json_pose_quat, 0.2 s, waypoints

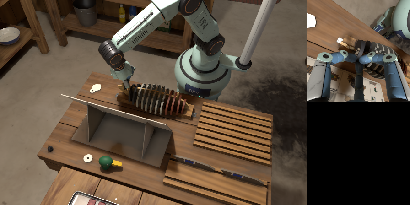R 292 -322 1006, -38 5 -93, 0 100 6, 6, tips 0 -14 132, 7 6 131, -7 6 131. Base. Camera 1077 29 1882, -61 -17 -77, -29 96 2
{"arm": {"position": [0.292, -0.322, 1.006], "rotation": [0.191, 0.004, -0.981, -0.028], "gripper": 0.006, "thumb": [0.000, -0.014, 0.132], "index": [0.007, 0.006, 0.131], "middle": [-0.007, 0.006, 0.131]}, "base": [0.000, 0.000, 0.000]}

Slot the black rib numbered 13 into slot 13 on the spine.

{"arm": {"position": [0.292, -0.322, 0.991], "rotation": [0.191, 0.004, -0.981, -0.027], "gripper": 0.000, "thumb": [0.000, -0.004, 0.126], "index": [0.007, -0.002, 0.128], "middle": [-0.006, -0.002, 0.127]}}
